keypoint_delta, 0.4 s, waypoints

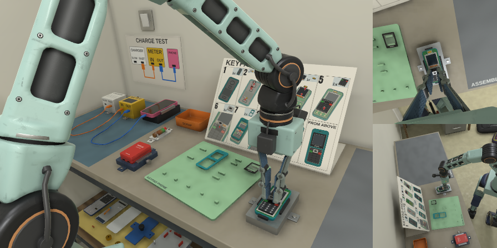R 156 429 503, 0 100 0, 78 0 -63, 14. Camera 493, -4 43 90, 100 9 0

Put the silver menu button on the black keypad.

R500505500505500497498499503
